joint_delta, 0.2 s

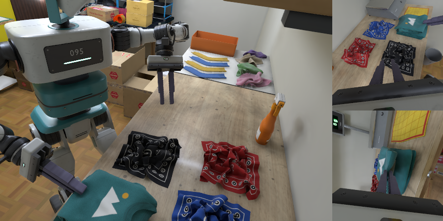R joints 40 76 -60 133 -164 32 -31, 511 -190 943, 81 43 -40, -34 -21 -92, 7. L joints 94 76 -74 139 84 -68 34, 426 196 1034, 54 -34 -77, -53 -85 0, 24. Torso joints 326. Base. Camera 887 -285 1466, -56 59 -58, 68 73 9

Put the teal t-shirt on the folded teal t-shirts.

R307473688500505494441501 B500500500
